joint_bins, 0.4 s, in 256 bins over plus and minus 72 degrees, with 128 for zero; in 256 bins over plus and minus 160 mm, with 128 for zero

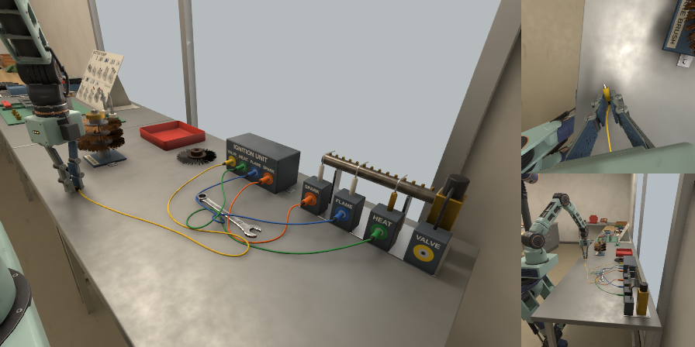R joints -62 40 4 99 -4 41 -47, 245 465 22, 0 0 -100, 90 43 0, 11. Torso joints 368. Base. Camera 115 -306 390, 66 60 -45, 69 -72 5

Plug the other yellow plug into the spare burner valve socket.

133 114 127 137 130 133 130 0 128 128 128 128
